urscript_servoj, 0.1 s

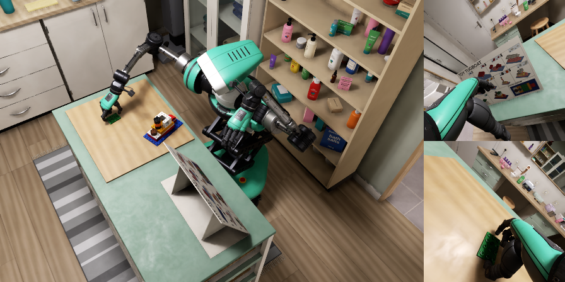R joints 8 106 23 109 88 -61 34, 561 -386 27, 0 -1 -100, 100 -9 0, 42, tips 15 8 118, 15 86 119, 6 44 74, -10 40 66, -21 39 60. L joints 154 65 -71 105 99 -113 43, 420 275 275, 1 1 -100, -100 0 -1, 96, tips 15 12 123, 21 -106 124, 4 -106 125, -13 -107 122, -28 -104 102. Torso joints 77. Base. Camera 1204 820 1412, -48 -41 -78, -66 75 1
servoj([0.1351, 1.8581, 0.3937, 1.8968, 1.5313, -1.0701, 0.5982]) # right
rq_move(143) # right
set_thumb([0.015, 0.008, 0.118]) # right
set_index([0.015, 0.086, 0.119]) # right
set_middle([0.006, 0.044, 0.074]) # right
set_ring([-0.010, 0.040, 0.066]) # right
set_little([-0.021, 0.039, 0.060]) # right
servoj([2.6820, 1.1268, -1.2357, 1.8376, 1.7244, -1.9661, 0.7456]) # left
rq_move(0) # left
set_thumb([0.015, 0.012, 0.123]) # left
set_index([0.021, -0.106, 0.124]) # left
set_middle([0.004, -0.106, 0.125]) # left
set_ring([-0.013, -0.107, 0.122]) # left
set_little([-0.028, -0.104, 0.102]) # left
set_torso([0.077])
set_base([0.000, 0.000, 0.0000])

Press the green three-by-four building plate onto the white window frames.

servoj([0.1297, 1.8451, 0.3775, 1.9118, 1.5058, -1.0546, 0.6109]) # right
set_thumb([0.015, 0.007, 0.119]) # right
set_base([0.000, 0.000, -0.0001])
